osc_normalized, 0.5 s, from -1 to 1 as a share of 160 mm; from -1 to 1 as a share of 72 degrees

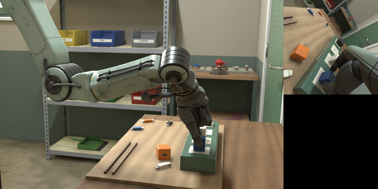R 654 -38 889, 33 1 -94, 5 100 2, 15, tips 19 31 148, 20 78 150, 9 54 76, -13 51 68. Base. Camera 640 -974 1201, -16 97 -20, 99 16 1

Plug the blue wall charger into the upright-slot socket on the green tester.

[0.001, 0.000, 0.003, 0.000, 0.000, 0.000, 0.55, -0.003, -0.077, 0.003, -0.011, 0.084, 0.005, 0.000, -0.003, 0.022, 0.000, -0.006, 0.016, 0.000, 0.000, 0.000]
